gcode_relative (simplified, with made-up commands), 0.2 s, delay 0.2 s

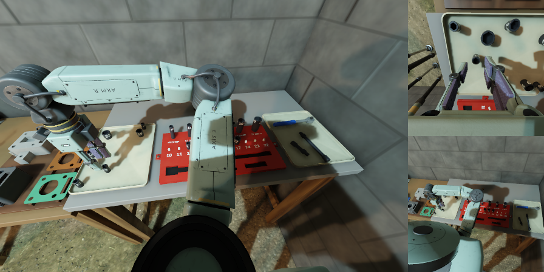R 546 275 73, 0 -1 -100, 100 -2 0, 35. Base. Camera 235 -12 460, 68 -11 -73, -16 -99 0

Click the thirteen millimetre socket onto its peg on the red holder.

G91 G1 X0.3 Y0.5 Z-0.4
